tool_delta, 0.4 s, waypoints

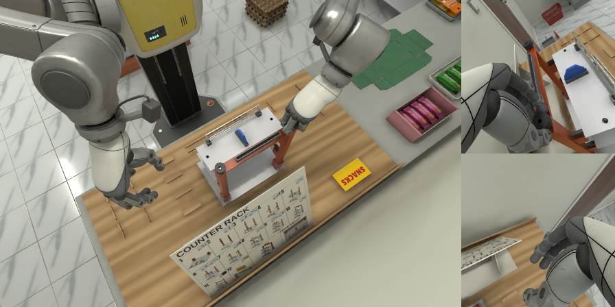R -159 457 134, 29 94 16, -39 27 -88, 37, tips 14 24 134, 26 77 136, 7 78 135, -11 43 71. L 155 570 323, 0 100 0, 74 0 67, 21, tips 15 -31 134, 26 -69 136, 6 -68 135, -11 -47 60. Base. Camera 1701, -2 92 38, 100 2 0

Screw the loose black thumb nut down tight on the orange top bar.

R500500500t500500500i500500500m500499500r500500500 L500500500499500501503t500501500i500499500m500499500r500500500 B500500500
